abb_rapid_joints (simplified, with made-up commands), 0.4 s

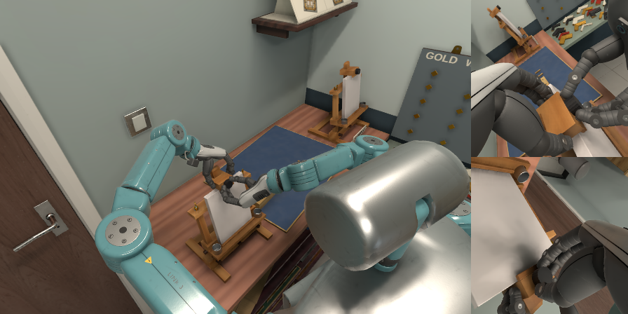R joints 87 27 -76 126 35 -59 -47, 494 45 1119, 96 22 -18, -28 86 -42, 16, tips 11 30 124, 24 61 125, 7 62 125. L joints 113 24 -96 68 132 -71 -32, 533 54 1117, -20 -4 -98, -23 97 0, 48, tips 15 -15 124, 24 -78 125, 6 -78 126. Torso joints 297. Base. Camera -17 299 1696, 68 -37 -64, -52 -85 -6
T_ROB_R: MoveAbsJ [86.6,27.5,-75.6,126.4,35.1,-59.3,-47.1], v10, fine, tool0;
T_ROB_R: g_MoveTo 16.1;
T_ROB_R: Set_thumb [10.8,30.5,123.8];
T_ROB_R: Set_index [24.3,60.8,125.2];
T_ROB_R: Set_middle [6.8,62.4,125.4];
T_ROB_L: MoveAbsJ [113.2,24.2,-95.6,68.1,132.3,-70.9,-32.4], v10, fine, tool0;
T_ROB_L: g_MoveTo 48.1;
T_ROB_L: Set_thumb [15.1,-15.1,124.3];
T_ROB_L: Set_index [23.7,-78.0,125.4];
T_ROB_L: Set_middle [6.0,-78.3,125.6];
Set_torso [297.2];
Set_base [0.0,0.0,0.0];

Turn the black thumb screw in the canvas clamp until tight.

T_ROB_R: MoveAbsJ [79.5,29.0,-72.1,127.9,27.6,-54.8,-39.9], v80, fine, tool0;
T_ROB_R: g_MoveTo 0.4;
T_ROB_R: Set_thumb [22.8,49.5,117.8];
T_ROB_R: Set_index [21.8,52.5,122.0];
T_ROB_R: Set_middle [6.0,52.7,121.6];
T_ROB_L: MoveAbsJ [113.0,24.4,-95.6,68.3,132.3,-70.6,-32.4], v10, fine, tool0;
T_ROB_L: g_MoveTo 33.3;
T_ROB_L: Set_thumb [18.5,-49.2,115.2];
T_ROB_L: Set_index [22.7,-59.7,121.3];
T_ROB_L: Set_middle [5.8,-61.3,121.2];
Set_base [-0.1,0.1,0.0];
